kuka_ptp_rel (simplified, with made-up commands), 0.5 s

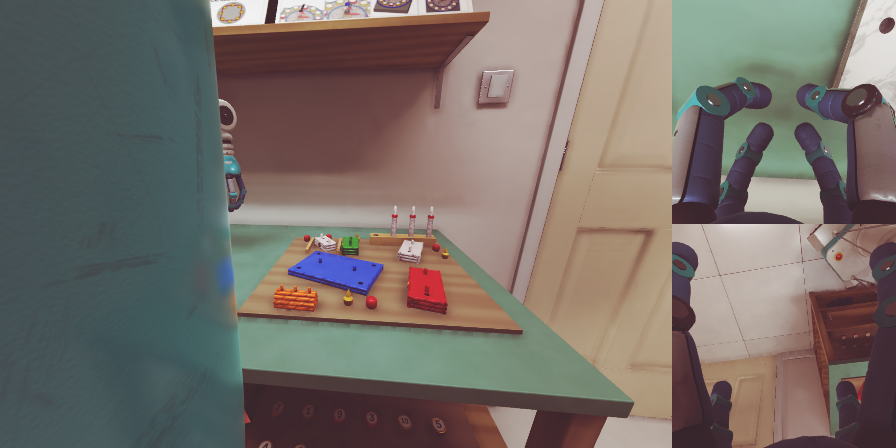R joints 20 146 6 99 -30 102 106, 273 -390 1247, 0 0 -100, 0 100 0, 126, tips 0 -73 123, 72 0 123, 0 72 123, -72 0 123. L joints 91 133 -114 92 106 -73 -14, 172 721 921, 0 1 -100, -97 -25 0, 28, tips 0 21 123, 21 0 123, 0 -20 123, -20 0 123. Torso joints 398. Base. Head 60 16. Camera 124 80 1037, 49 83 -27, 86 -51 0

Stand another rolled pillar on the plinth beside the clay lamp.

R: PTP_REL {A1 -0.07, A2 0.08, A3 0.10, A4 -0.03, A5 0.09, A6 -0.02, A7 0.04}
L: PTP_REL {A1 2.68, A2 -11.88, A3 3.29, A4 3.25, A5 -1.61, A6 -1.05, A7 15.37}
L: GRIP(28.0)
